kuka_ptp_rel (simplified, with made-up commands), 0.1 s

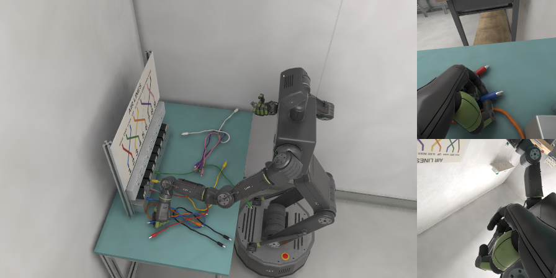R joints -49 21 19 131 -14 75 -102, 200 -235 317, 16 10 98, 31 94 -15, 17, tips 17 24 107, 17 69 108, 6 44 74, -10 40 66, -21 39 59. L joints 49 16 -37 46 -8 -89 135, 629 377 -1, 42 17 -89, 35 -94 -1, 1, tips 18 -34 106, 18 -57 108, 7 -44 70, -10 -40 62, -21 -39 56. Torso joints 454. Base. Camera 179 1235 1746, 12 -63 -77, -99 -17 -2

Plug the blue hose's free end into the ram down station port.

R: GRIP(17.5)
L: PTP_REL {A1 0.03, A2 0.08, A3 0.05, A4 0.36, A5 0.02, A6 -0.32, A7 -0.14}
L: GRIP(0.4)
L: SET_thumb({thumb_x 0.1, thumb_y -0.9, thumb_z -0.9})
L: SET_index({index_x 0.0, index_y 0.6, index_z -1.1})
L: SET_middle({middle_x 0.0, middle_y -0.1, middle_z -1.7})
L: SET_ring({ring_x 0.1, ring_y 0.1, ring_z -1.7})
